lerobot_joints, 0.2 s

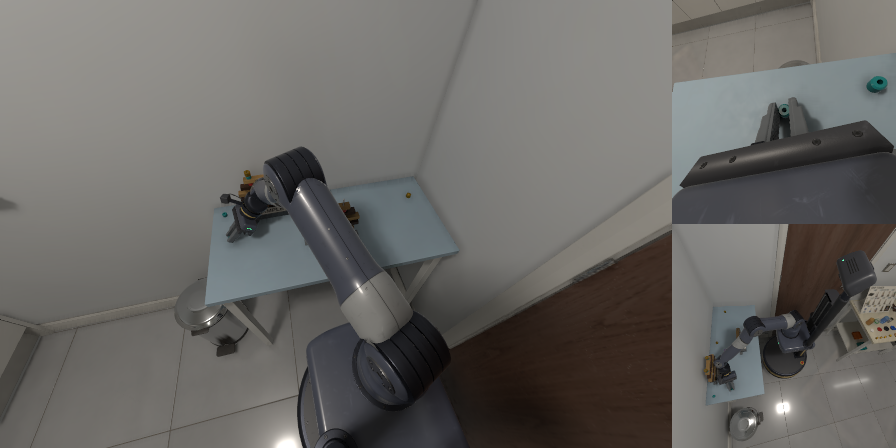R joints -22 70 58 56 56 67, 570 374 17, -12 69 -71, 99 17 1, 16. Torso joints 462. Base. Head -14 53. Camera 14 136 719, 59 -15 -79, -25 -97 0
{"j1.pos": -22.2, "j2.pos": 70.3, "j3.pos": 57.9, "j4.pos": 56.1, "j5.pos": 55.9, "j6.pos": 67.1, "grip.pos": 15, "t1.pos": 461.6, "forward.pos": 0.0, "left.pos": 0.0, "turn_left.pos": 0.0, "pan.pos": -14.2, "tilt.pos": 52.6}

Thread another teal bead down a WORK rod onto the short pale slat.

{"j1.pos": -22.0, "j2.pos": 69.6, "j3.pos": 58.2, "j4.pos": 55.6, "j5.pos": 56.7, "j6.pos": 67.1, "grip.pos": 0, "t1.pos": 461.8, "forward.pos": 0.1, "left.pos": 0.0, "turn_left.pos": 0.0, "pan.pos": -14.2, "tilt.pos": 52.6}
